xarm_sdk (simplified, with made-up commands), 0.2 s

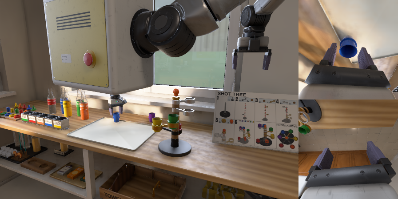R 398 -364 1238, 0 0 -100, 34 -94 0, 94. L 523 484 873, 0 0 -100, -95 32 0, 60. Base. Camera -432 -508 1294, 78 58 -23, 59 -81 0
right.set_servo_cartesian([397.9, -364.4, 1238.0, 179.9, 0.0, 19.9])
right.set_gripper_position(850)
left.set_servo_cartesian([523.5, 483.7, 873.3, -179.9, -0.1, -108.8])
left.set_gripper_position(543)
base.move(0.0, 0.0, 0.0)

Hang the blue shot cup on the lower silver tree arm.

right.set_servo_cartesian([397.8, -364.4, 1238.0, 179.9, 0.0, 19.9])
left.set_servo_cartesian([523.7, 483.7, 861.0, -179.8, -0.1, -108.8])
base.move(0.0, -0.1, 0.0)
